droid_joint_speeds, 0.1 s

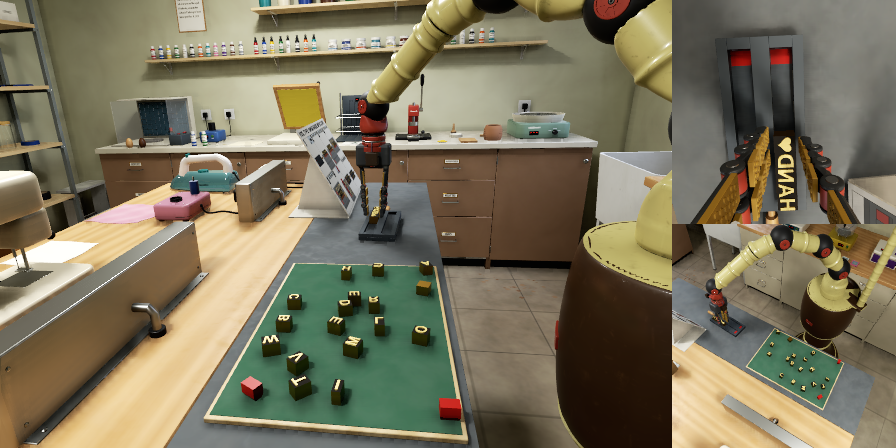R joints 26 41 20 67 1 51 -130, 677 -308 56, 0 1 -100, 97 24 0, 32. Torso joints 255. Base. Camera 246 772 400, 43 -84 -32, -89 -45 -4

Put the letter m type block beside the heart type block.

[-0.03, -0.16, 0.00, 0.10, 0.00, 0.07, 0.08, 0.73, 0.000, 0.000, 0.000, 0.00]
